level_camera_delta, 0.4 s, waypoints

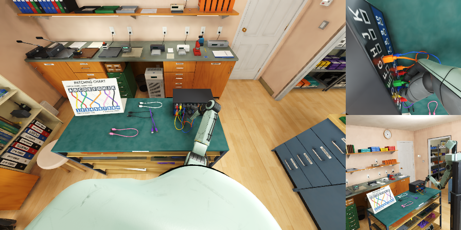R 100 683 607, -68 20 71, -1 96 -27, 0, tips 17 49 148, 22 73 150, 8 54 76, -13 51 68. Base. Head 30 52. Camera 1677, 0 79 62, 100 0 0

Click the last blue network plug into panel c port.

R500497511490494501501t506531486i505467485m500500500r500499500 B500500501 E500500
